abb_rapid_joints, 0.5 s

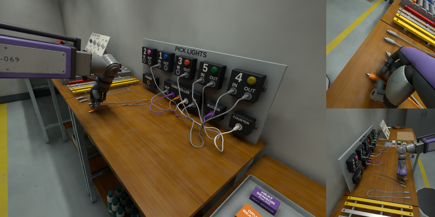R joints -12 77 37 29 -81 -74, 493 189 20, -22 -16 -96, 7 98 -18, 2, tips 17 33 103, 18 63 104, 6 36 87, -9 31 78, -18 32 70. Torso joints 693. Base. Camera 257 -513 390, 61 64 -46, 74 -67 6
MoveAbsJ [-12.4,77.5,37.1,29.3,-80.6,-74.0], vmax, fine, tool0;
g_MoveTo 1.7;
Set_thumb [17.5,32.6,103.2];
Set_index [18.2,62.7,104.4];
Set_middle [5.8,36.0,86.7];
Set_ring [-8.5,31.4,77.8];
Set_little [-18.3,32.4,70.2];
Set_torso [692.5];
Set_base [0.0,0.0,0.0];

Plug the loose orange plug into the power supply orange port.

MoveAbsJ [-12.6,74.2,38.2,29.7,-77.4,-74.9], vmax, fine, tool0;
g_MoveTo 2.2;
Set_thumb [17.6,32.5,104.1];
Set_index [18.4,62.8,104.6];
Set_middle [5.9,36.9,86.9];
Set_ring [-9.0,31.4,78.2];
Set_little [-18.3,32.5,71.1];
